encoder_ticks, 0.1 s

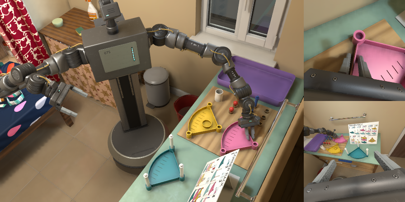R joints 101 67 -59 121 -62 23 -76, 488 -247 529, 42 74 -53, 87 -49 0, 110. L joints 67 57 -108 52 -16 12 -87, 633 616 31, 58 -6 -81, -10 -99 0, 22. Torso joints 765. Base. Camera 1391 -64 1444, -66 11 -75, 27 96 -10
3194,2815,1381,3427,1348,2309,1189,110,2816,2697,820,2642,1864,2183,1056,22,765,0,0,2048

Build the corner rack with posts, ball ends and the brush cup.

3194,2815,1381,3426,1348,2309,1189,110,2816,2697,819,2644,1864,2183,1054,0,765,0,0,2048
